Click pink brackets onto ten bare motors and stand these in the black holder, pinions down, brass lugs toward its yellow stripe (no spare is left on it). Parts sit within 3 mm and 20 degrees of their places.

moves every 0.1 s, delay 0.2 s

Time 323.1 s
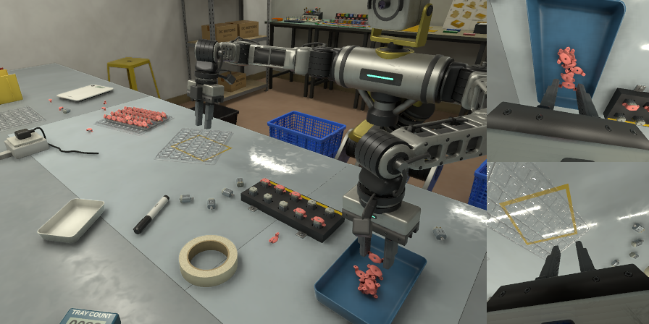C529 R468593481488598487573500432031e496553555 L558605358513599504435505576034e619550382

L501498501
hold
L500500500
hold
hold
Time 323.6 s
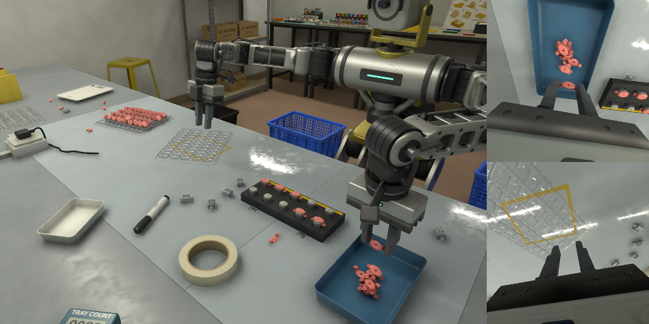C529 R468593481488598487573500432031e496553555 L558602359510599508434500575034e620549381

L503500504499503505500
L506501509498505510500
L510501515496507516500
L513502520495509519500
L515501523493510522500
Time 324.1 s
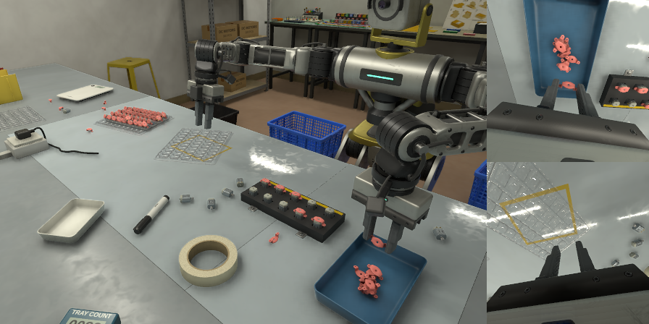C529 R468593481488598487573500432031e496553555 L561602363497600504440495580034e632550378

L516501527491512525500
L518501530489513528500
L520502533486514530500
L521503534484514530500
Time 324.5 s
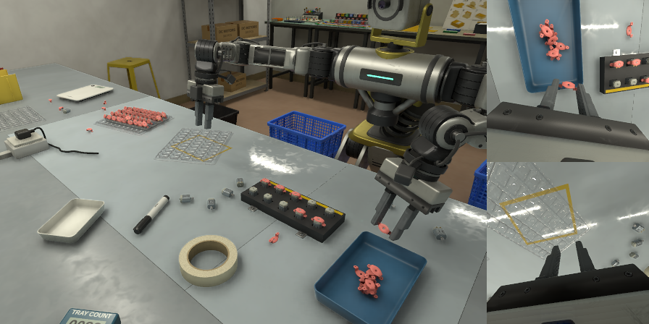C529 R468593481488598487573500432031e496553555 L568603373461592494457488589034e661555378

L519504533484512528500
L516506529485509524500
L511512522489507518500
L507520513493504511500
